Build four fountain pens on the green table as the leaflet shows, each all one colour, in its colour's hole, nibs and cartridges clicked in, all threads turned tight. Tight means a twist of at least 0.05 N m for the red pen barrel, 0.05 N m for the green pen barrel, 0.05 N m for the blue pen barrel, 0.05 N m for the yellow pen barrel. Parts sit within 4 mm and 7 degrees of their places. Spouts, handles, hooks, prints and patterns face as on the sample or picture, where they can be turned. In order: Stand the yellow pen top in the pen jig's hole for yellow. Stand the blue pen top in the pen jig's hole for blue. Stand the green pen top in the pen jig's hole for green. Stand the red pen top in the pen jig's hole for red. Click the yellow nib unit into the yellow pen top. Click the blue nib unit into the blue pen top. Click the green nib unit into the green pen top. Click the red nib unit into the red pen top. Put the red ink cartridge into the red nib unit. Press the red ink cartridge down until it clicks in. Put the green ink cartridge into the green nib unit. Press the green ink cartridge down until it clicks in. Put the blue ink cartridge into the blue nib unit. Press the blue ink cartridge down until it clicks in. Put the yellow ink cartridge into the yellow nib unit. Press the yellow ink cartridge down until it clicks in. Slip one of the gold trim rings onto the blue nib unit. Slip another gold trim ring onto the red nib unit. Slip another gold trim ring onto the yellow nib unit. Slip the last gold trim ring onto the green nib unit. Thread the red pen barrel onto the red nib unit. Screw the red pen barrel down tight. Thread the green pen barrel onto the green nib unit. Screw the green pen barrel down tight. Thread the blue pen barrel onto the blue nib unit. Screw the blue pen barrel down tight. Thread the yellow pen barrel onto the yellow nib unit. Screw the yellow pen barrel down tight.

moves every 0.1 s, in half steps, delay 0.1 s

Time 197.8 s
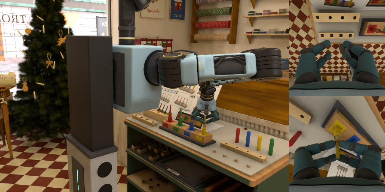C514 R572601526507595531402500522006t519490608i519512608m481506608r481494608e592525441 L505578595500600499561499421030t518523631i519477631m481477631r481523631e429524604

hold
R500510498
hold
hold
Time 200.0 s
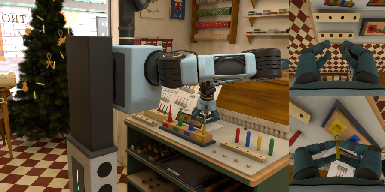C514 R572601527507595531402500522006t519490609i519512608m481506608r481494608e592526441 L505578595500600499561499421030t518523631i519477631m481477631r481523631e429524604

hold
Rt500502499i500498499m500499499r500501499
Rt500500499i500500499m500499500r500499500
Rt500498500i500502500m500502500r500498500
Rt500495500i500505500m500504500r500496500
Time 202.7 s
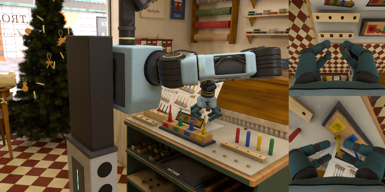C514 R572599526502597524400500509025t519480609i519521609m481521609r481479609e592524444 L505578595500600500561499421030t518523631i519477631m481477631r481523631e429524604

R488504502462442496500
R488502500470452496500e492486564
R490500499480468497500
R494500497488482498500
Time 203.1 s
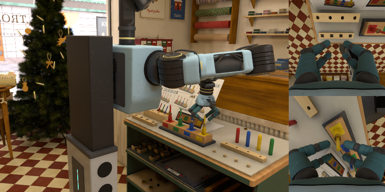C514 R570600527499600505403500477025t519480609i519521609m481521609r481479609e591522455 L505578595500600499561499421030t518523631i519477631m481477631r481523631e429525604

R499500496494490499500
R499502496496494499500
hold
hold
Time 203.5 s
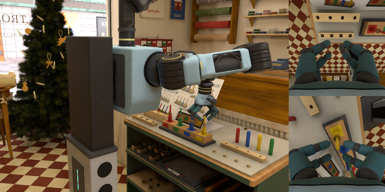C514 R569600526499600500404500471025t519480609i519521609m481521609r481479609e591522456 L505578595500600499561499421030t518523631i519477631m481477631r481523631e429525604

hold
hold
R498506498
R497514495500500498500
R497518495
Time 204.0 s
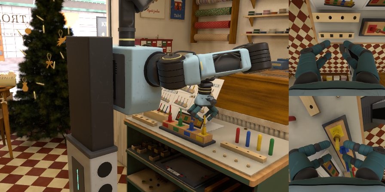C514 R569601526500600500404500471025t519480609i519521609m481521609r481479609e591522457 L505578595500600499561499421030t518523631i519477631m481477631r481523631e429525604

R496518497
R498514498
hold
R500504498
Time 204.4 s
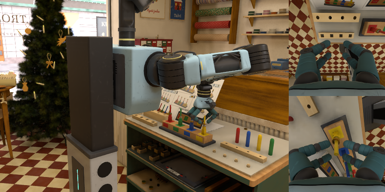C514 R569603526500600500404500471025t519480609i519521609m481521609r481479609e591523457 L505578595500600499561499421030t518523631i519477631m481477631r481523631e429525604

hold
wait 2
Rt500505500i500496500m500495500r500505500
hold
Rt500505500i500496500
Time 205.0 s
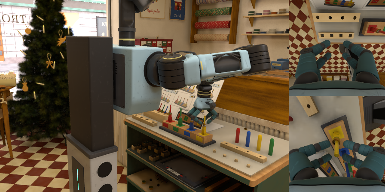C514 R569604526500600500404500471021t519482609i519519609m481519609r481481609e591523457 L505578595500600499561499421030t518523631i519477631m481477631r481523631e429525604

Rt500505500i500496500m500495500r500505500
Rt500505500i500496500m500495500r500505500
Rt500505500i500496500m500495500r500505500
Rt500505500i500496500m500495500r500505500
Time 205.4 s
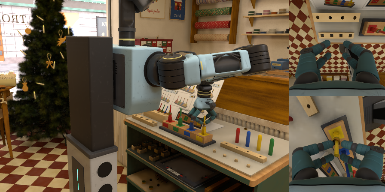C514 R569604526500600500404500471010t519488609i519515608m481513609r481487609e591523457 L505578595500600499561499421030t518523631i519477631m481477631r481523631e429525604

Rt500505500i500496500m500495500r500505500
Rt500505500i500496500m500495500r500505500
Rt500499500i500501500m500495500r500505500
Rt500501500i500499500m500500499r500500499
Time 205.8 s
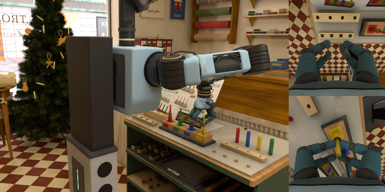C514 R569604526500600500404500471004t519492610i519512609m481508609r481492609e591523457 L505578595500600499561499421030t518523631i519477631m481477631r481523631e429525604

Rt500502498i500496497m500498498r500502498
Rt500503498i500495497m500498497r500502497
Rt500503498i500495497m500497498r500503498
hold
hold
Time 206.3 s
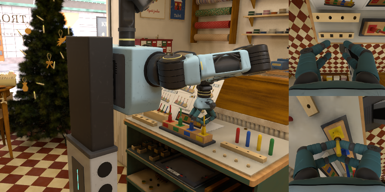C514 R569604526500600500404500471003t519492609i519512609m481506608r481494608e591523457 L505578595500600499561499421030t518523631i519477631m481477631r481523631e429525604

R498502498
R500504498
R500506498
R501510496
R499512496
R499514496
